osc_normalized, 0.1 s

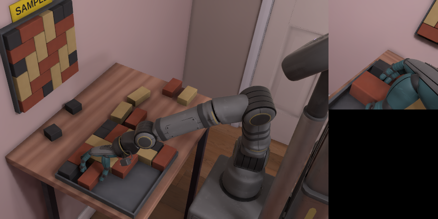R 452 311 34, 12 41 -91, 99 6 16, 50, tips 13 8 105, 18 70 105, 4 71 105. Base. Camera -24 886 940, 31 -69 -66, -88 -47 7

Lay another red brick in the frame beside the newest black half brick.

[0.003, 0.002, 0.007, -0.075, -0.072, 0.024, -0.23, 0.000, 0.000, 0.000, 0.000, 0.000, 0.000, 0.000, 0.000, 0.000, 0.000, 0.000, 0.000]
